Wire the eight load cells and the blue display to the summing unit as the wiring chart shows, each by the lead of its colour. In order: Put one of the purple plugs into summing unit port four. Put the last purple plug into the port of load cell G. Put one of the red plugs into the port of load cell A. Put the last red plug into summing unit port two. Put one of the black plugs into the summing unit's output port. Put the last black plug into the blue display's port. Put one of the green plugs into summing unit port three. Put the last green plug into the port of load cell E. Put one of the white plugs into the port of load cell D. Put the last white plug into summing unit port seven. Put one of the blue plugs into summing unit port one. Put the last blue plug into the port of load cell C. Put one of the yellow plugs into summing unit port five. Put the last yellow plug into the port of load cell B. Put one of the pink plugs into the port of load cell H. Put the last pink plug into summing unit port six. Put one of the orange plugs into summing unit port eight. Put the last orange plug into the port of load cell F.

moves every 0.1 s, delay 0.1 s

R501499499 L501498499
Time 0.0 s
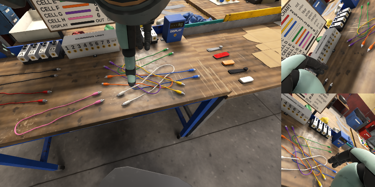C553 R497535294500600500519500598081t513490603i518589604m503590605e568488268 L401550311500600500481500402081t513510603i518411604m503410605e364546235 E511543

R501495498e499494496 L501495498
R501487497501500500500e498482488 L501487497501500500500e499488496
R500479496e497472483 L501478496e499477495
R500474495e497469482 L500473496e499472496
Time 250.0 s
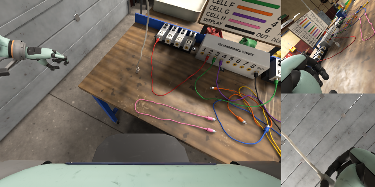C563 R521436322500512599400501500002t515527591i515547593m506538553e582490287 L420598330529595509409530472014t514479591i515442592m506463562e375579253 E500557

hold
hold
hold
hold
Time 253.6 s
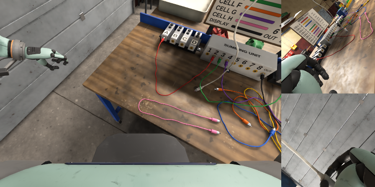C563 R562461329522522595403500522002t515527591i515547593m506538553e611511280 L419597330528596509409529472014t514479591i515442592m506463562e373578252 E500557

R485550523490503503500e501523512
R488553520489503503500
R490554516488503503500
R492555512486503504500
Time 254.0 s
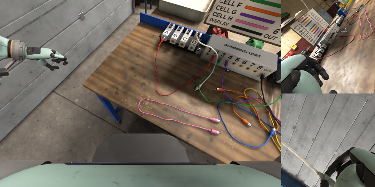C563 R555484341525537589404500527002t515527591i515547593m506538553e611521285 L419597329528596509409529472014t514479591i515442592m506463562e373578252 E500557

R494556508485503505500
R496557506485504505500e506522501
R498557506484504505500e504524502
R498558506484503506500
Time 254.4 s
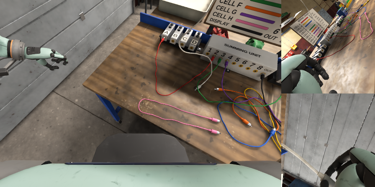C563 R552510345527557578405500533002t515527591i515547593m506538553e614529285 L419597329528596509409529472014t514479591i515442592m506463562e373578252 E500557

R499557505485503506500
R500559504486504505500
R500557504486504505500
R501558504486503506500
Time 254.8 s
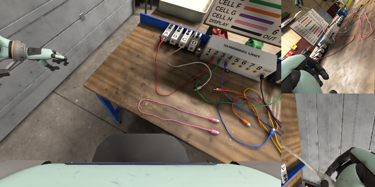C563 R551538348525575562407500538002t515527591i515547593m506538553e617541284 L419598330528596509409529472014t514479591i515442592m506463562e373579252 E500557

R502558504487503506500e502532497
R504558504487503506500e500533497
R505557505487503506500e499532496
R506556507487503507500
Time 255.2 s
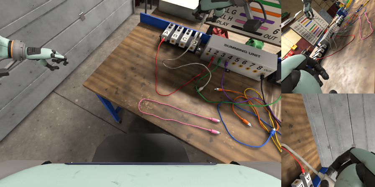C563 R551564349520588544409500542002t515527591i515547593m506538553e618554282 L419597329528596509409529472014t514479591i515442592m506463562e373579252 E500557

R507554508486503507500
R508552509486503507500
R509551511486502507500
R510550512487502507500
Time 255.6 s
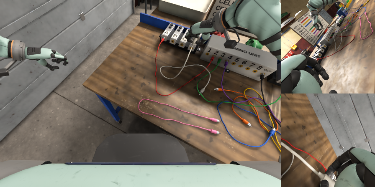C563 R554589353512597523411500546002t515527591i515547593m506538553e616566281 L419597329528596509409529472014t514479591i515442592m506463562e373579252 E500557

R511549512487502507500
R511546513488502506500
R510535514493501504500
R509522513
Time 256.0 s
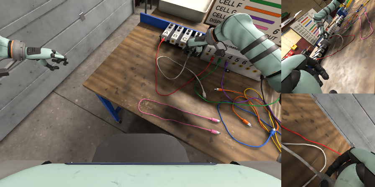C563 R558612358502600502413500549002t515527591i515547593m506538553e610575283 L419597329528596509409529472014t514479591i515442592m506463562e373579252 E500557

R506510508500501500500
hold
hold
hold
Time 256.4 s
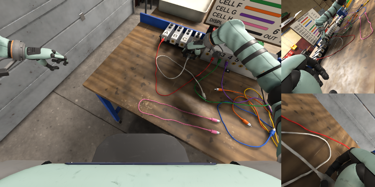C563 R560619362500600499413500549002t515527591i515547593m506538553e607578284 L419597329528596509409529472014t514479591i515442592m506463562e373579252 E500557

hold
hold
R499498500
hold
R499498500
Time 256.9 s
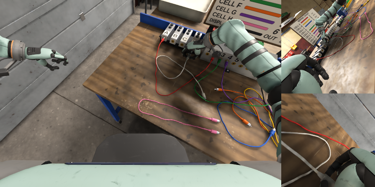C563 R560618362500600500413500549002t515527591i515547593m506538553e607578285 L419597329528596509409529472014t514479591i515442592m506463562e373579252 E500557

hold
hold
hold
R505503508498500501500
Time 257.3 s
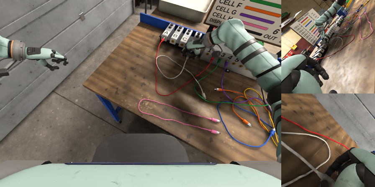C563 R560618362500600500413500549002t515527591i515547593m506538553e607578285 L419597329528596509409529472014t514479591i515442592m506463562e373579252 E500557

R510507518495500503500
R511507522495501503500
R510506522496501502500
R509503517
